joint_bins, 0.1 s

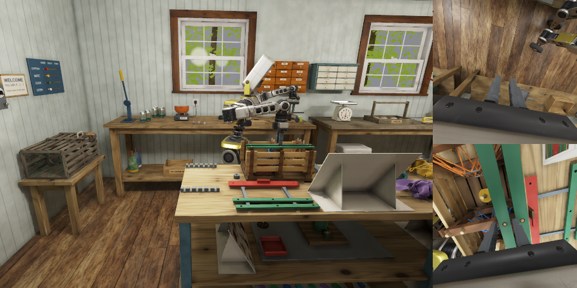R joints 85 95 -74 118 -84 100 4, 311 -425 1041, 0 0 -100, 34 -94 0, 32. L joints 124 83 -105 105 -81 107 -48, 360 430 1092, 0 0 -100, -94 -33 0, 19. Torso joints 436. Base. Camera 355 -1764 1403, -29 92 -28, 95 30 1

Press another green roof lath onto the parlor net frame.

128 128 128 128 128 128 128 75 128 128 128 128 128 128 128 44 128 128 128 128
